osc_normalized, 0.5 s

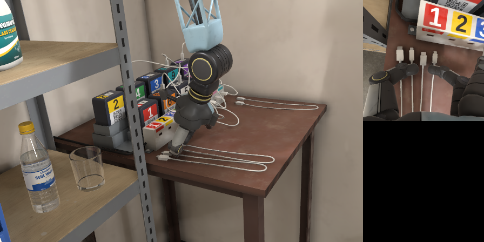R 646 -37 17, 43 -13 -89, -3 -99 13, 19, tips 0 -23 158, 30 125 157, 0 20 160, -30 125 157. Base. Camera 191 822 484, 43 -82 -37, -90 -43 -9

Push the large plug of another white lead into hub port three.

[0.009, 0.000, -0.045, 0.000, 0.000, 0.000, 0.74, 0.000, 0.000, 0.000, 0.000, 0.000, 0.000, 0.000, 0.000, 0.000, 0.000, 0.000, 0.000, 0.000, 0.000, 0.000]
